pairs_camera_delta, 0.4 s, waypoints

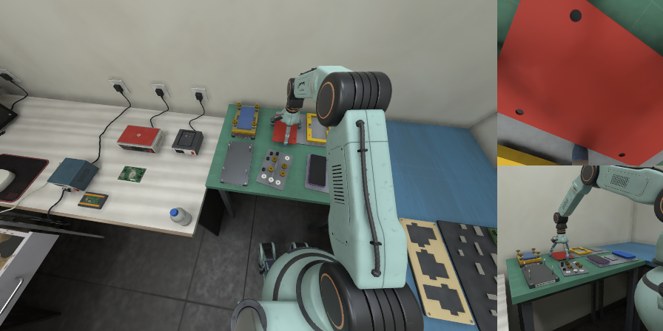R 191 -176 857, 0 48 88, 13 -87 48, 142, tips 0 -83 146, 72 41 145, -72 42 146. Base. Camera 1503, 0 -49 -87

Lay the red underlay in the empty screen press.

position x=-2 y=-3 z=+1 rotation rx=+0.0 ry=+1.5 rz=+2.6 thumb thumb_x=+0 thumb_y=+1 thumb_z=+1 index index_x=+0 index_y=+1 index_z=+0 middle middle_x=-1 middle_y=+0 middle_z=+0
